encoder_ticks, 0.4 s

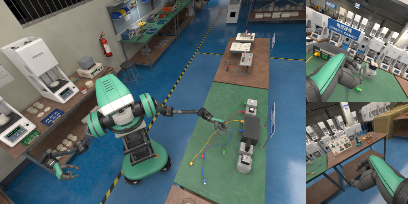R joints 4 40 63 122 103 -99 32, 360 -381 285, 8 79 -61, 100 -9 1, 18, tips 15 24 124, 15 70 125, 6 43 74, -10 40 66, -21 39 60. L joints -5 28 56 108 51 -45 51, 448 641 153, 85 -20 -49, -28 -95 -11, 11, tips 15 -28 123, 16 -63 124, 6 -43 74, -10 -40 65, -21 -39 59. Torso joints 152. Base. Camera 945 101 1170, -72 13 -68, 33 93 -18
2094,2505,2761,3431,3221,916,2410,18,15,24,124,15,70,125,6,43,74,-10,40,66,-21,39,60,1986,2370,2686,3272,2630,1532,2633,11,15,-28,123,16,-63,124,6,-43,74,-10,-40,65,-21,-39,59,152,0,0,2048

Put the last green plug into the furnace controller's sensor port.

2094,2505,2761,3431,3221,916,2409,18,15,24,124,15,70,125,6,43,74,-10,40,66,-21,39,60,1988,2521,2598,3015,2896,1489,2315,18,15,-24,124,15,-70,125,6,-43,74,-10,-40,66,-21,-39,60,152,0,0,2048
